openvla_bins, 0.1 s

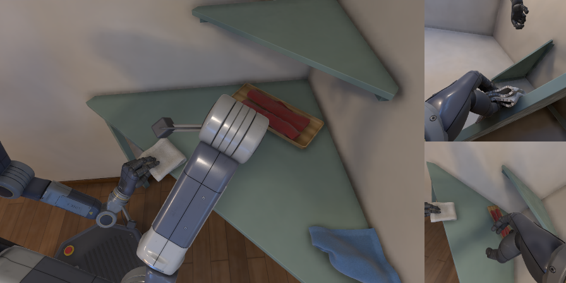R 28 2 559, 5 54 84, 5 -84 54, 42, tips 15 18 124, 24 75 126, 7 76 125, -10 40 66, -22 39 59. L -197 76 890, 72 -53 45, -2 64 77, 7, tips 12 -30 125, 23 -52 126, 3 -51 126, -10 -43 56, -22 -41 51. Base. Camera 776, -5 -59 -81

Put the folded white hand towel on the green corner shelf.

128 128 128 128 128 128 113 128 128 128 128 128 128 128 128 128 128 128 128 128 128 128 128 124 123 128 128 128 1 128 128 128 128 128 128 128 128 128 128 128 128 128 128 128 128 128 128
